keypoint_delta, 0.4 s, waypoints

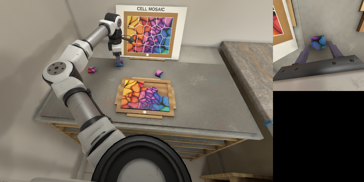R -111 489 609, 0 100 0, 14 0 -99, 66. Base. Head 5 53. Camera 544, 0 80 60, 100 0 0

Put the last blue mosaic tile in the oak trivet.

R499515500500500500500500500 B500500500 E499500
